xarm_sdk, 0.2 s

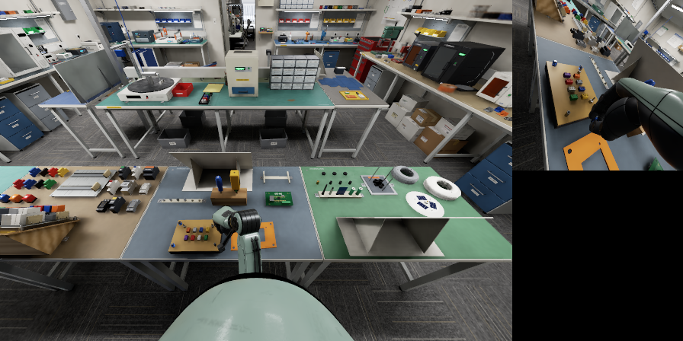R 450 136 103, 2 3 -100, 72 70 4, 4, tips 19 44 149, 31 65 150, 8 69 150, -14 52 68. Base. Head 0 45. Camera 111 0 811, 71 0 -71, 0 -100 0
arm.set_servo_cartesian([450.1, 136.3, 103.2, 177.9, -0.7, 134.3])
arm.set_gripper_position(30)
arm.move_thumb(19.0, 43.8, 148.6)
arm.move_index(30.9, 65.5, 150.4)
arm.move_middle(7.9, 68.6, 149.5)
arm.move_ring(-13.6, 51.7, 67.7)
base.move(0.0, 0.0, 0.0)
head.move(0.1, 45.0)

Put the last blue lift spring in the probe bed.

arm.set_servo_cartesian([422.1, 164.5, 101.1, 177.6, -1.0, 135.3])
arm.set_gripper_position(0)
arm.move_thumb(20.1, 51.0, 146.5)
arm.move_index(29.7, 60.8, 148.4)
arm.move_middle(7.8, 65.0, 147.9)
arm.move_ring(-13.5, 50.9, 68.3)
base.move(-0.2, 0.0, 0.0)
head.move(0.1, 45.1)
